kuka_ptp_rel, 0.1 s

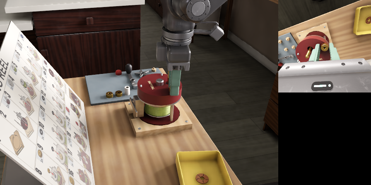R joints -25 40 88 0 52 -168, 531 153 123, 0 0 -100, -23 97 0, 26. Torso joints 471. Camera 480 811 515, 17 -83 -53, -98 -21 1

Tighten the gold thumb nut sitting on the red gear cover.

GRIP(0.3)
